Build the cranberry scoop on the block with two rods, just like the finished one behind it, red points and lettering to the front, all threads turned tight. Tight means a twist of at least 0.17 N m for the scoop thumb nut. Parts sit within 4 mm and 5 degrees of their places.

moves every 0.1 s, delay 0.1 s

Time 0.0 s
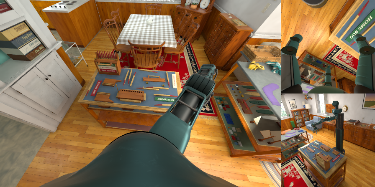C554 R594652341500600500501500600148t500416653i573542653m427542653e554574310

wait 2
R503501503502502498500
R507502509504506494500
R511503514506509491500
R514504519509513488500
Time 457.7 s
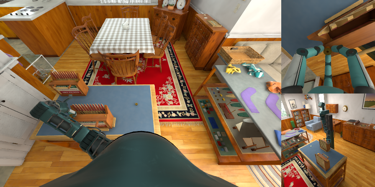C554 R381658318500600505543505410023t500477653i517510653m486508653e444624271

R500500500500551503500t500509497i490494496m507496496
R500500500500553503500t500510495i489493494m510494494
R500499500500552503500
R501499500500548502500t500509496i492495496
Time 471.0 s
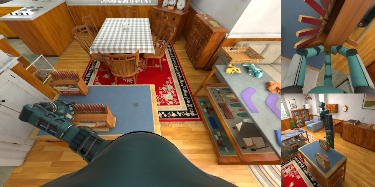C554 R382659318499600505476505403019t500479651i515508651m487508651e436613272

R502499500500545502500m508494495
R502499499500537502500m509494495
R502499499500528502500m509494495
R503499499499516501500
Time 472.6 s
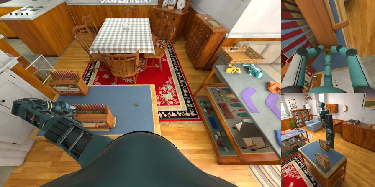C554 R382658318500600506427504431022t500479652i515509651m484509652e431603275

R500500499500456498500
R500501499500450497500
R500501500500447497500
R501500500500446497500
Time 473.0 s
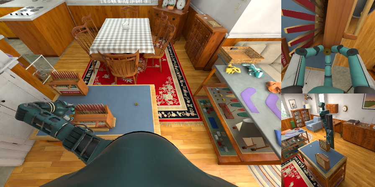C554 R382658318500600505487505401025t500477652i517510651m483510652e439619271

R501499500500450497500
R501500500501455498500t500498501i501501501
R500500501500464498500i498499501m504498500
R500500501500473499500
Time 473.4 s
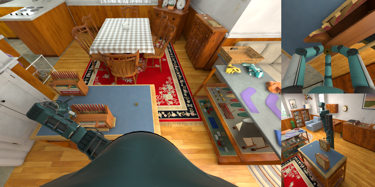C554 R382658318500600506555505416026t500476652i517510652m484509652e446625272

R500500501500490500500i497498500m504498500
R500500500500509501500t500502499i498499499m502499499
R500500500500525501500t500505498i495497497m506497497
R500500500500536502500t500508497i491495495m510494494
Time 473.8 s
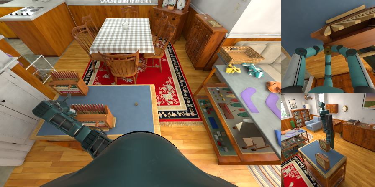C554 R382658318500600506559505419023t500476652i516509652m486508653e446625272

R499500501500544503500t500508497i490494495m511494494
R499500501500550503500t500506498i492495496m510494495
R500499501500552503500
R500499501500553503500t500506497m510494494
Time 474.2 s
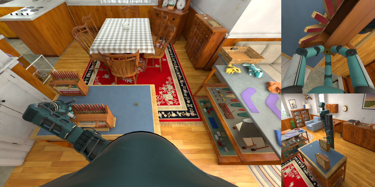C554 R382659318499600505495505400019t500478651i514508651m487508652e438617272

R501500501500550502500
R502499500500545502500t500506498i493496497m509494495
R502499500500536502500t500503499i497498499m504498498
R502499500500527502500t500499500i501500500m500500501
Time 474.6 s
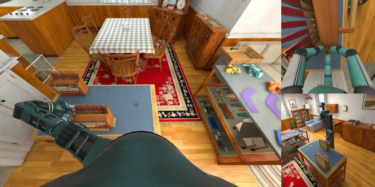C554 R382658318500600506431504428019t500478651i514508651m486508652e430601275

R503499500500510501500m499500500
R502500500499492499500t500498500i502501500m499500499
R501501500499475498500
R500501500500463498500t500500501
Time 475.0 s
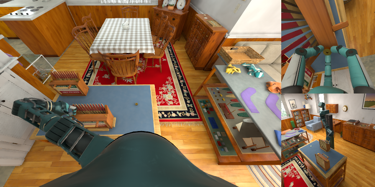C554 R382658318500600506427504432024t500477651i515509651m483510653e430603275

R501501499500455498500t500502500
R501500499500450497500t500503500m501499500
R501500500500448497500
R501500500500447497500
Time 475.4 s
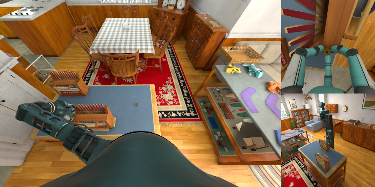C554 R382658318500600505487505401023t500478652i516509651m484509652e439619271

R501500500500450497500
R500500500500455498500t500499501i501501501
R500500500500464498500m504497500
R500500500501473499500t500502499i498499499m504498498
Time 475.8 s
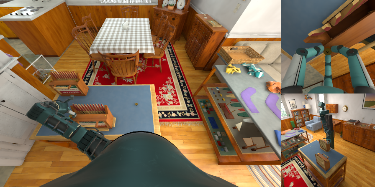C554 R381658318500600505555504416024t500478652i517510652m484509653e446625272

R500500500500490500500t500506498i493496497m507496496
R501500500500509501500t500509497i489494495m510494494
R500500501500525501500t500505498i493496497m507496496
R500500500500536502500t500504498
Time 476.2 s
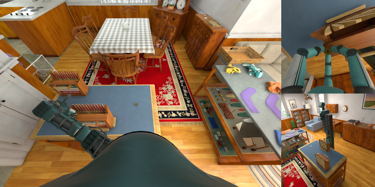C554 R382658318500600506559505419019t500480652i516509652m487508652e446625272

R501500500500544502500i495497497
R501500500500549503500m506496497
R501500500500553503500t500505498
R501499500500553503500t500506497i494497497m507496496
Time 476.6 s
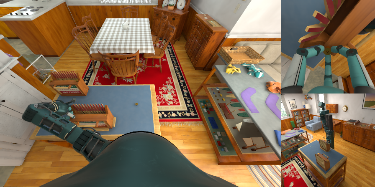C554 R382659318499600506495506400019t500479652i515509651m487508652e439617271

R502499500500550503500t500507497i493496497m509495495
R502499500500545502500m509494495
R502499499499537502500
R503499499499528502500m509494495
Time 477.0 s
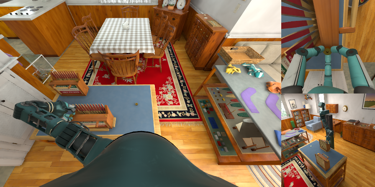C554 R382658318500600507431505427019t500480651i515509651m486508652e430601275

R503499499499516501500
R503499498499506500500
Rm510493494
hold
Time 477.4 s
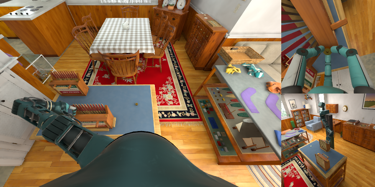C554 R382658318500600507418503443019t500480651i515509651m486508652e428596277

hold
hold
R502499498499491499500i494497498m509493495
R502499498499480499500t500503499i497499499m504497498
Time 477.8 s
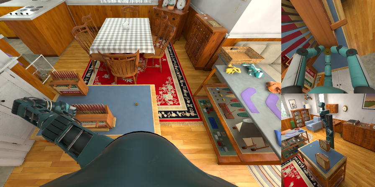C554 R382658318500600506418504442019t500480651i515509651m486508652e428597276

R502499498500469499500t500499500i500500499m499500500
R502500498500461498500t500499500i501500500
R502500499500453497500t500498500i501501500m499501500
R501500500500448497500
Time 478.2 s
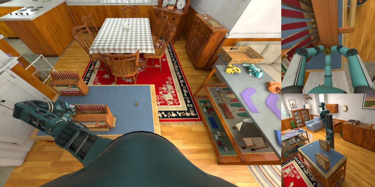C554 R382658318500600506455505411022t500478652i516509651m484509652e435613272

R500501500500447497500
R500500500500447497500
R500500500500451498500i501501500m499501500
R501500500500457498500t500501501i502501501m502499500
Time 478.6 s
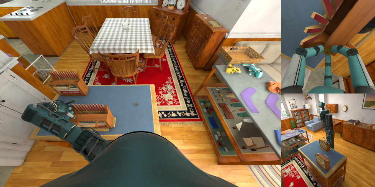C554 R382658318500600505531505405024t500477652i517510651m484509652e444624271

R501500501500467498500t500499501i502501501m504498500
R500500500500478499500
R500500500500496500500m502499500
R500500500500514501500t500504499i496498499m504498498
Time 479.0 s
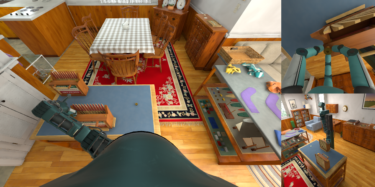C554 R382658318500600506568504426025t500476653i519511652m486508653e447626272

R500500500500528502500t500508497i492495496m508496495
R500500500500538502500t500510496i489494495m511494494
R500500501500546502500t500507497i493496496m508495495
R501499501500551503500t500505498i495497498m506496497
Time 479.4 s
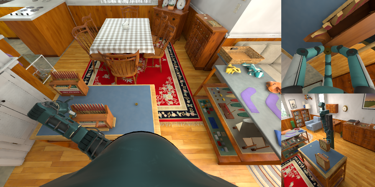C554 R382659318500600505528505404020t500479652i516509651m487507652e442622271

R501499500500553503500
R502499500500553503500t500506498i494497498m508495496
R502499500500549502500t500507497i493496497m509494495
R502499499500543502500t500506498i495497498m508495496
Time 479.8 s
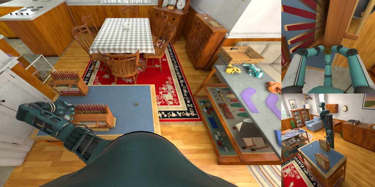C554 R382658318499600506452505412020t500479652i515509651m486508652e433608273

R503499499500533502500t500502499i498499499m503498498
R503499499499523501500t500499500i501500500m499500500
R503499498499504500500t500498500i501501500
R502499498499486499500t500498500i502501500m500500499
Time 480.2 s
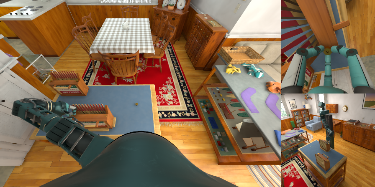C554 R382658318500600506420504440023t500478652i516509651m484509653e429598276

R501501498499471498500
R500501499499461498500t500501500
R500501499500454498500
R500500500500449497500
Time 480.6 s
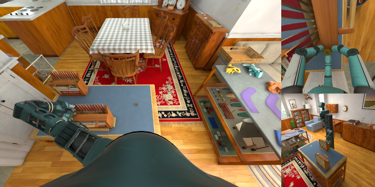C554 R382658318500600505456505411025t500478652i518510651m484509652e435613272

R500500500500447497500
R501500500500447497500
R501500500501451498500
R500500500501457498500t500499500i500500501m501499500
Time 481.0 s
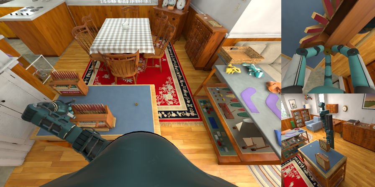C554 R382658318500600505531505405024t500478652i518510651m484509652e444624271

R500500500500467498500i498499501m503498500
R500500500500478499500m503498501
R501500501500496500500i496498500m503498500
R501500500500514501500t500502500i497498499m502499499
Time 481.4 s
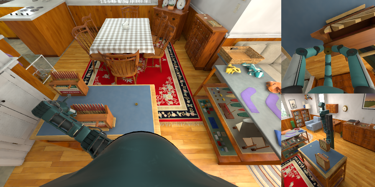C554 R382658318500600506568505426023t500477652i517510653m486508653e447626272

R500500500500528501500t500505498i494496496m506496496
R500500500499538502500t500508497i490494494m510494494
R500500500500546503500t500505498i494496497m506496497
R500500500500551503500
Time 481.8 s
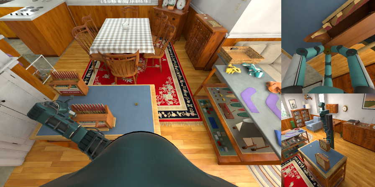C554 R382658318500600505528505404020t500478652i515509652m487508652e442622271

R500500500500553503500t500505498m506496496
R501500500500553503500t500506498i493496497m508495496
R501500500500549502500t500507497i492495496m509495495
R501499500500543502500t500508497m510494495
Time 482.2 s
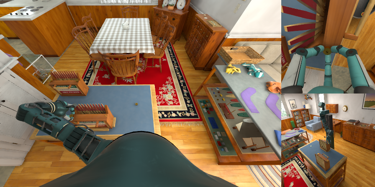C554 R382659318499600506452505412020t500478652i515509651m486508652e433608273

R502499500500533502500t500506498i494497497m509495496
R502499500500524501500t500507497i493496496m510494494
R502499499500513501500i492496496
Rm511493493
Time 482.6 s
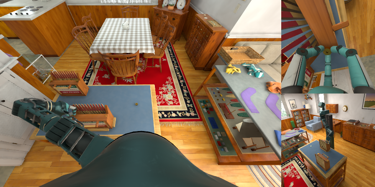C554 R382658318500600506419504442020t500479652i514508651m485508652e428596277

Ri493496497m511493494
R501499500499500500500
hold
hold
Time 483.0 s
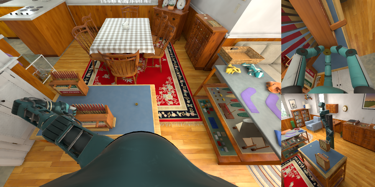C554 R382658318500600506417503444020t500479651i514508651m485509652e427595277

R502499500500490500500t500505498i495498497m509495495
R502499500500480499500t500502499i498499499m503498498
R501499499500470499500t500499500i501500500m499500500
R501500499500461498500t500498500i501501500
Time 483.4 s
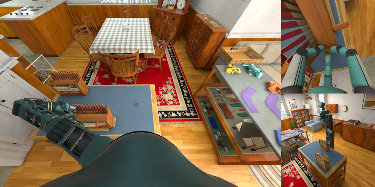C554 R382658318500600506430504429021t500479651i515508651m484509652e431605275

R500500500500453498500i502501500m499500500
R500500500500448497500
R500500500501447497500
R501500500501448497500i502501500m497502499
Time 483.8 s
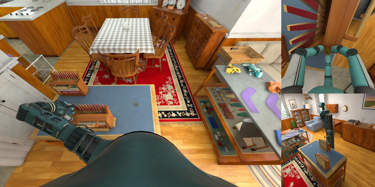C554 R382658318500600505493505400024t500477651i516509651m483510653e440619271

R501500500500451497500m497501500
R501500500500457498500t500498501i500500501m503498500
R501500501500467498500i498499501m503498500
R500501501500477499500m504498500
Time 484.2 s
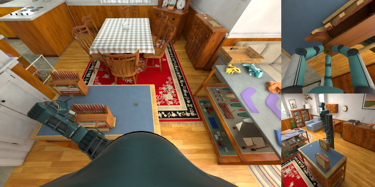C554 R382658318500600506558505418026t500476652i518510652m483510652e447626272

R500500500500496500500i496498500m504498500
R500500500500514501500i500500499m504498500
R500500500500529502500i501500500m504497500
R499500500500538502500t500503499i496498498m503498498
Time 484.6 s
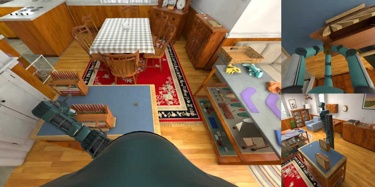C554 R382658318500600506556505417024t500475652i516510652m486508653e446625271

R499500500500546502500t500506498i492495497m507496496
R500500501500551503500t500509496i488493494m511494493
R500500502500553503500t500508497i490494495
R500499501500553503500
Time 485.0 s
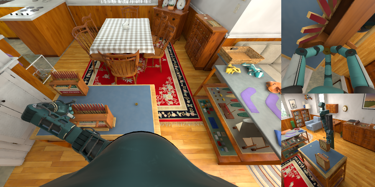C554 R382659318499600505489505401019t500478651i513508651m487507652e438616272

R501499501500549502500
R502499501500543502500i492495496
R503499501500534502500
R503499500500525501500
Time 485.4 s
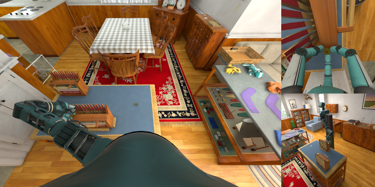C554 R382659318499600506429504430019t500478651i513508651m487508652e430601276

R503499500500513501500
hold
R503499500499501500500
hold
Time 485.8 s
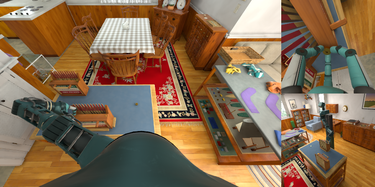C554 R382658318499600507418503443019t500478651i513508651m487508652e428595277

hold
hold
hold
hold
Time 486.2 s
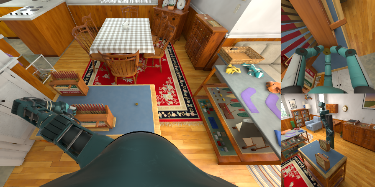C554 R382658318500600506418503443019t500478651i513508651m487508652e428595277

hold
R503500500500490500500t500505498i493497497m508495495
R503500499500480499500t500502499i498499499m503498498
R503499499500470498500t500499500i501500500m499500500
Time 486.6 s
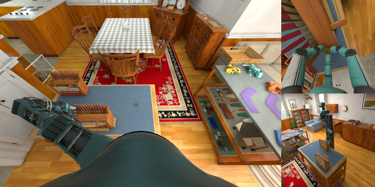C554 R382659318500600506423504436019t500478651i513508651m486508652e430601276

R502499500500461498500t500498500i501501500
R502500500500453498500t500498500i501501500m499500500
R501501500500448497500
R501501500500447496500
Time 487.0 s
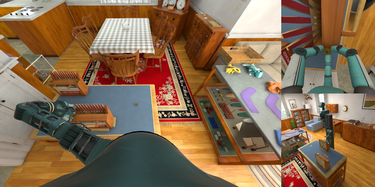C554 R382658318500600506473505404024t500476651i515509652m484509653e438617272

R501500500500447497500t500501500
R500500500500451498500t500503500
R500500500501457498500t500500501i501501501m503498500
R500500501501467498500t500498501m505497500
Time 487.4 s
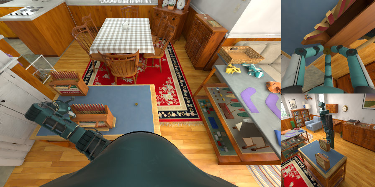C554 R382658318500600506546505411024t500477652i516509652m484509653e446625272

R500500500500478499500
R500500501499496500500t500501500i498499499m502499499
R501500501500514501500t500505498i494496497m506497496
R501500500500528502500t500509497i490494495m510494494
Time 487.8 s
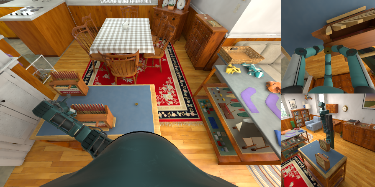C554 R382658318500600506564504423023t500476652i517510652m486508653e447626272

R500500500500538502500t500508497i489494495m511493494
R500500501500546502500t500505498i494496497m507496496
R500500500500551503500
R501500500500553503500
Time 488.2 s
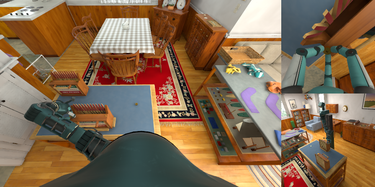C554 R382658318500600505509505401020t500478652i515508652m487508652e440619271

R501500500500553503500
R501499500500549503500t500506498i494496497m509495495
R501499501500543502500
R502499501500534502500t500507498m510494495
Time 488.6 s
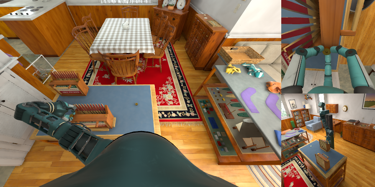C554 R382659317499600506439504421019t500478652i513507651m486508652e431604275

R502499501500525501500t500508497i495497498m511493494
R503499501500514501500
Rm511493494
Rm511492494
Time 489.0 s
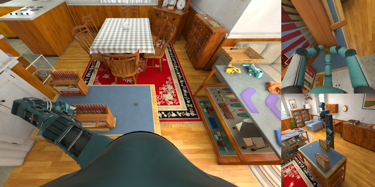C554 R382658318500600507418504443019t500478652i513507651m486508652e428596277

Rm511492494
Rm511492494
Rm511492494
Rm510492494
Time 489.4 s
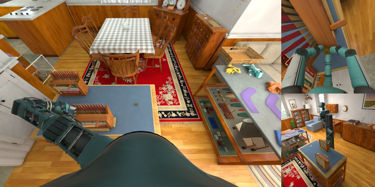C554 R382658318500600507418504443019t500478652i513507651m486508652e428596277

Rm510491494
Rm510491494
Ri495498498m510491494
Rm510491494
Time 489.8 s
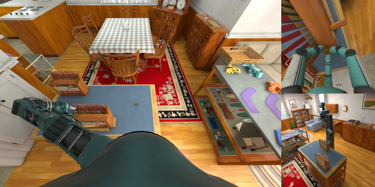C554 R382658318500600507418503443019t500478652i513507651m486508652e428596277

Ri495498498m510491494
Ri496498498m510491494
Rm510490494
Ri496498498m510490494
